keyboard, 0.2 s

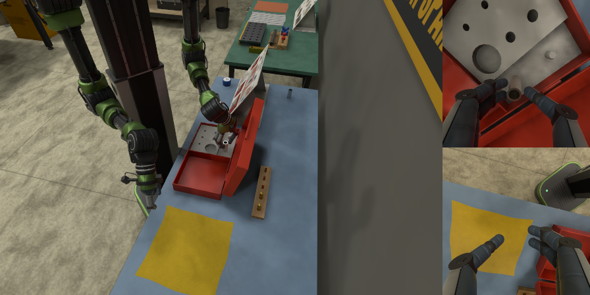R -238 795 483, 0 100 0, -7 0 100, 39, tips 0 -29 145, 12 27 146, -12 27 146. L 21 872 828, -3 100 -1, 87 3 50, 26, tips 0 22 146, 12 -22 147, -12 -22 146. Base. Camera 947, 0 74 68, 100 0 0

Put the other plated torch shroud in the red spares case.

L> r2 z4 thumb 0 3 0 index 0 -2 0 middle 0 -2 0
